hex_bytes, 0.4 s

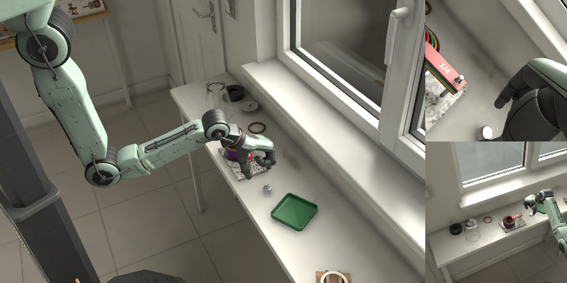R 37 981 1043, 7 99 -12, 87 0 50, 34, tips 19 19 148, 19 93 150, 8 52 89, -13 49 79. Base. Camera 1064, -7 63 77, 99 11 0

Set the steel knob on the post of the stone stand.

6947818DE81497A89FB3C800800800800800800800800800800800800800800800
